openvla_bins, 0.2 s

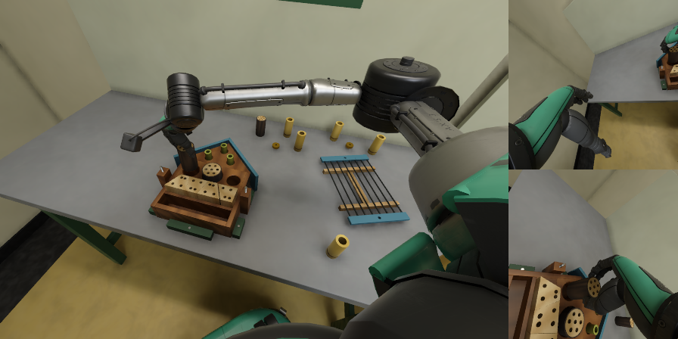R -178 -55 524, 8 53 84, -70 -57 42, 36, tips 15 22 124, 24 73 125, 6 73 126, -10 42 56, -22 42 51. L -469 -8 124, -5 67 74, 31 72 -62, 96, tips 15 12 123, 21 -106 124, 4 -106 125, -13 -107 122, -28 -104 102. Base. Head -28 43. Camera 504, 4 -67 -74

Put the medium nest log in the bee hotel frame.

127 129 130 128 128 128 57 128 128 128 128 128 128 128 128 128 128 128 128 128 128 128 128 128 128 128 128 128 255 128 128 128 128 128 128 128 128 128 128 128 128 128 128 128 128 128 128 128 128
